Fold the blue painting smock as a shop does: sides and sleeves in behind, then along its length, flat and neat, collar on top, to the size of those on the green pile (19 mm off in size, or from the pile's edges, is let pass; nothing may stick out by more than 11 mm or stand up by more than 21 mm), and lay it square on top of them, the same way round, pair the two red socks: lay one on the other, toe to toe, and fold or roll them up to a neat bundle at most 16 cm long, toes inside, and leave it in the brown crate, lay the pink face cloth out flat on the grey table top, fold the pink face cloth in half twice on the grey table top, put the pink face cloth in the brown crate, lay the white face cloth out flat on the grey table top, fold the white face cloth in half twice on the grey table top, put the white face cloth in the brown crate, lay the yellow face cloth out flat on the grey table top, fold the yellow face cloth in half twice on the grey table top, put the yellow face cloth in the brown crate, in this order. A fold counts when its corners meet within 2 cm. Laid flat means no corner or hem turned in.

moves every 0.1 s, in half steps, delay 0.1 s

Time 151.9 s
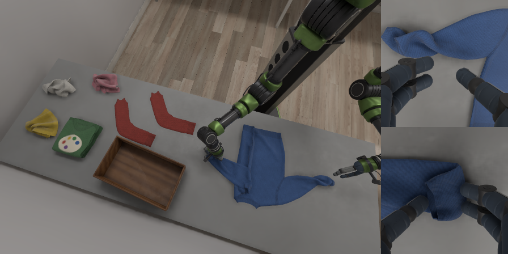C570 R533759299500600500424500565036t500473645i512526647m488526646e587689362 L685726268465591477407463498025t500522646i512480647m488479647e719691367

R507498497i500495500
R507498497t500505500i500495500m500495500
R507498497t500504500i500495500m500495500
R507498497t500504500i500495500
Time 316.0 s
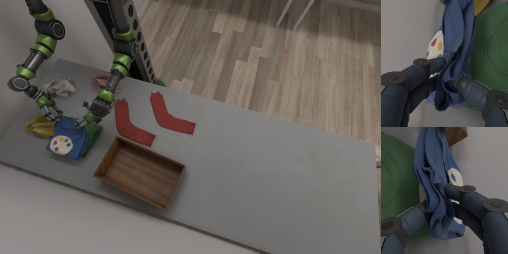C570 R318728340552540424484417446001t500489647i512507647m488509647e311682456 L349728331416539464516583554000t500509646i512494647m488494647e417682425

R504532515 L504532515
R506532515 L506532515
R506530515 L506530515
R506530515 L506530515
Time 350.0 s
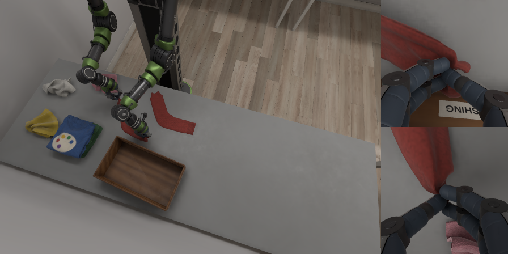C570 R385745387498600493403496475000t500493645i512504646m488503647e381683471 L434745325498600494593499464000t500505644i512497647m488496646e466676405

R507446507483500505500 L509446508485500504500
R508448510485500506500 L509450508487500504500
R510452510485500506500 L508452510487500504500
R512454510487500504500 L512454512487500504500
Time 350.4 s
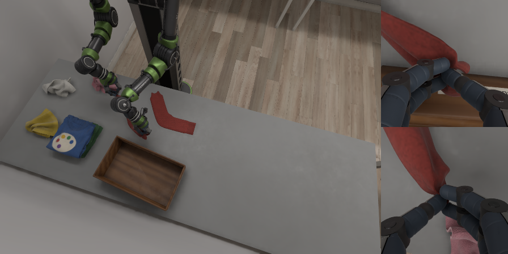C570 R386735388495598483403491476000t500493645i512504646m488503647e382683478 L435735326496599486593499464000t500505644i512497647m488497646e470679411

R512456512487500504500 L512454512487500504500
R512456512487500504500t500526484 L512454512487500504500
R512458512487500504500 L510458510489500504500
R507470507 L509472508491500503500
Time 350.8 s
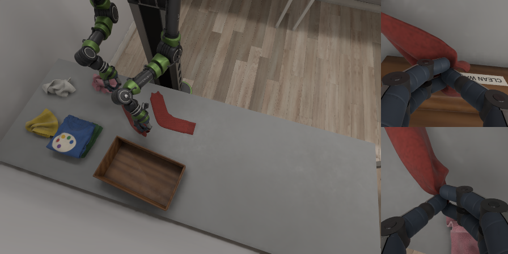C570 R388727390492596475404486477000t500494645i512503646m488503647e382682484 L437727328494597478593498464000t500505644i512497647m488497646e474681416

hold
L502496502
hold
hold
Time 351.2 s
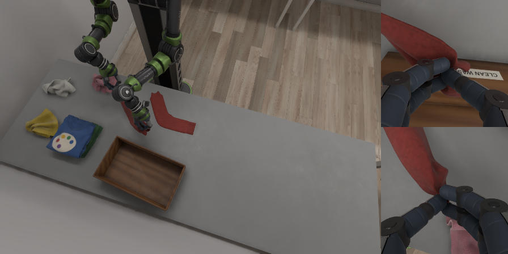C570 R389724390492596472404485477000t500494645i512503646m488503647e382681487 L438724328493597475593498464000t500505644i512497647m488497646e475681418

R502500502
hold
hold
R502500500
hold
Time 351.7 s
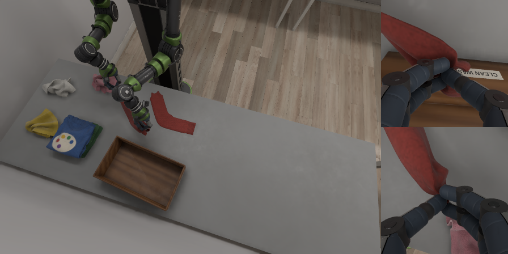C570 R389724390492596472404485477000t500494645i512503646m488503647e382681487 L438724328493597475593498464000t500505644i512497647m488497646e475681418

R502500500
R502500502
hold
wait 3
B499502501
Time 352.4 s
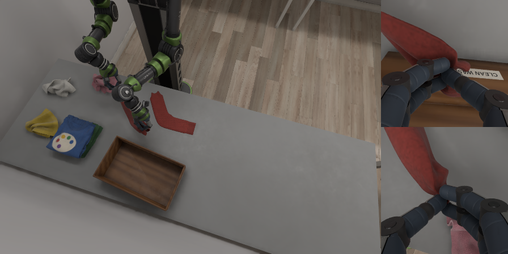C570 R389725390492596472404485477000t500494645i512503646m488503647e382681487 L438724328493597475593498464000t500505644i512497647m488497646e475681418

B495511502
B490524505
B484537507
B480547510
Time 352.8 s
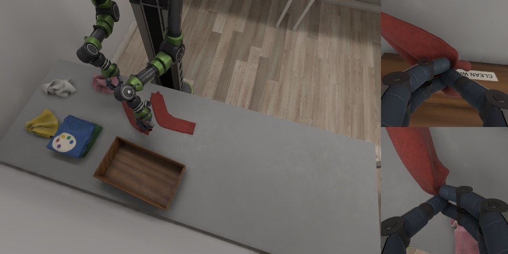C570 R393725390493596472404486477000t500494645i512503646m488503647e387681487 L443724329494597475593497465000t500505644i512497647m488497646e481681419

B478552511
B478552511
B480548509
B483539508
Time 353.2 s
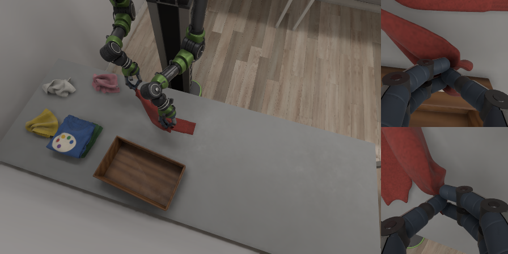C570 R422724392492596472405485474000t500494645i512503646m488503647e410681488 L473724332493597475595498468000t500505644i512497647m488497646e506682424

B488527506
B494513503
hold
hold
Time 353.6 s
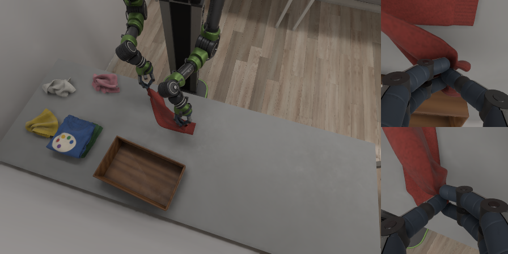C570 R437724393493596472405485472000t500494645i512503646m488503647e423681490 L489724334494596475595498469000t500505644i512497647m488497646e520681426

hold
hold
hold
hold
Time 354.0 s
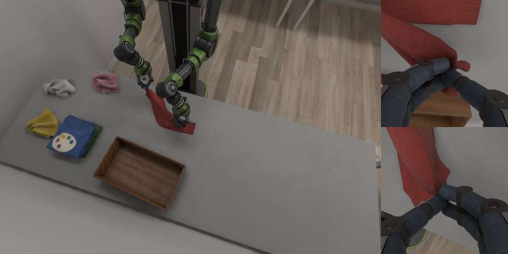C570 R435725393494596472405485472000t500494645i512503646m488503647e423681490 L487724334494597475595497469000t500505644i512497647m488497646e520681426

hold
hold
hold
R491502494500498500500 L494502497502498500500
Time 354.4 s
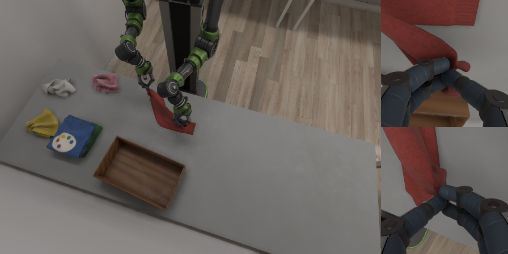C570 R436725393493596472405485472000t500494645i512503646m488503647e423681490 L488724334494597475595498469000t500505644i512497647m488497646e520681426

R486506487502498500500 L493506493
R483508483504496503500 L490508488504496501500
R481508480 L490508488504496501500
R479508480504496503500 L488508488506496501500
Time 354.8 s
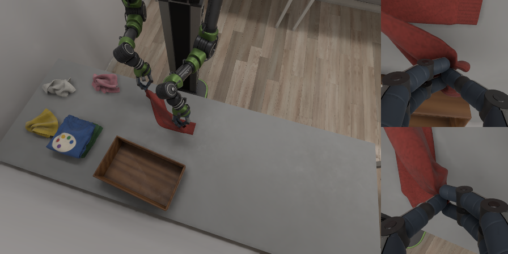C570 R433726391493596473406485471000t500494645i512503646m488503647e424682487 L487725333494597476595498470000t500505644i512497647m488497646e519681424

R479508480 L488508488
R479508482504496503500 L488508488504498501500
R483506483 L490508490504498501500
R488504488 L493504493
